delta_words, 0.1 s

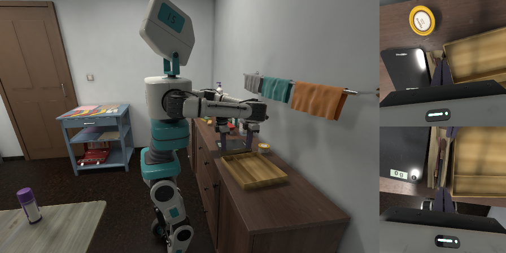R 200 516 989, 10 99 1, 13 0 -99, 2. L 359 515 1010, -1 100 1, 13 1 -99, 2. Base. Camera 588, -1 35 94, 100 2 0

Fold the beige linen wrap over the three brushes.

R left 3 down 3 away 10 tipaway 0 close 1 L down 2 away 10 tipaway 0 open 2 B500500500
